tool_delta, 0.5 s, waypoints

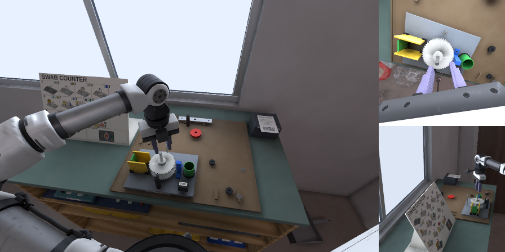R -91 437 352, 0 100 0, 93 0 37, 34. Base. Head -20 43. Camera 595, 0 69 73, 100 0 0

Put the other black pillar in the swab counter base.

R650622513500501499500 B500500500 E499500
